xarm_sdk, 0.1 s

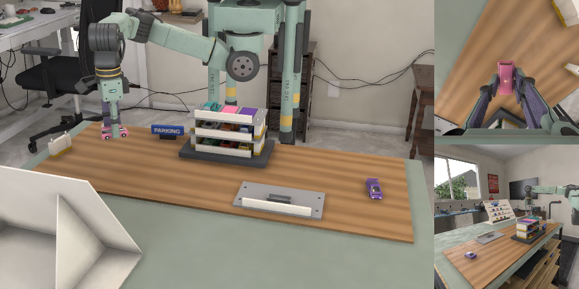R 694 -238 120, 1 -1 -100, -79 -61 0, 29. Base. Camera 1725 356 646, -86 -26 -45, -28 96 -1
arm.set_servo_cartesian([694.4, -237.8, 119.7, 180.0, -0.6, -52.3])
arm.set_gripper_position(207)
base.move(0.0, 0.0, 0.0)

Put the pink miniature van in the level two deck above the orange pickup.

arm.set_servo_cartesian([660.7, -181.3, 147.2, 180.0, 0.1, -41.4])
arm.set_gripper_position(139)
base.move(-0.1, -0.1, 0.0)
